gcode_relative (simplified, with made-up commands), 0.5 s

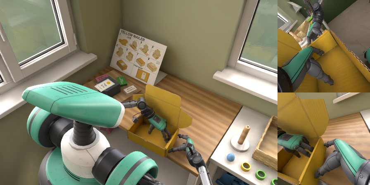R 484 -120 837, -6 84 -54, 100 8 0, 96, tips 13 -13 123, 22 104 125, 6 106 126, -10 40 66, -22 39 60. L 473 -20 825, 0 -9 -100, -13 99 -9, 96, tips 15 12 123, 24 -101 126, 7 -100 127, -10 -40 66, -21 -39 60. Base. Camera -213 -441 1886, 57 47 -67, 63 -78 -1

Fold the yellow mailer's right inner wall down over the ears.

T1 G91 G1 X-0.7 Y2.2 Z-1.0
T1 M100 (thumb) 2.9 0.6 0.0
T1 M100 (index) 2.2 1.4 0.0
T2 G91 G1 X2.3 Y-13.7 Z4.9 A-5.9 B-0.8 C-0.2 S96.0
T2 M100 (index) 0.0 -4.8 -2.2
T2 M100 (middle) -0.9 -6.3 -1.0
